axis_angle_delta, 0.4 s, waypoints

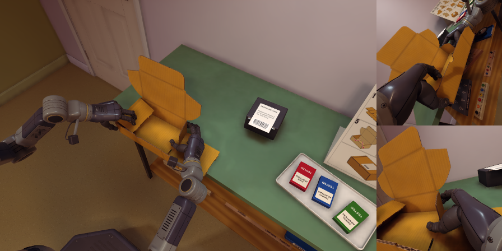R 614 -107 840, 28 85 -44, 93 -12 35, 69, tips 24 11 125, 23 97 125, 7 94 125, -9 40 64, -20 39 57. L 514 78 877, 36 -6 -93, -69 65 -31, 59, tips 16 -10 125, 23 -83 126, 6 -85 125, -10 -41 61, -21 -40 56. Base. Camera 224 -458 1598, 47 37 -80, 59 -81 -3

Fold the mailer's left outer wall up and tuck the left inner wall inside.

right position: -0.1 0.5 -1.2; rotation: 0.07 0.50 0.87 1.1; gripper: 8.0; thumb: -0.9 -1.2 -0.1; index: 0.0 -0.3 0.0; middle: 0.0 0.0 0.0; ring: 0.0 0.0 0.0; little: -0.1 0.0 0.0
left position: 1.4 1.4 0.1; rotation: 0.00 0.02 -1.00 26.7; gripper: 6.8; thumb: -0.1 0.5 -0.1; index: 0.1 -0.5 -0.1; middle: 0.0 -0.4 0.0; ring: 0.0 0.1 0.5; little: 0.0 0.0 0.3
base: 0.0 0.0 0.0
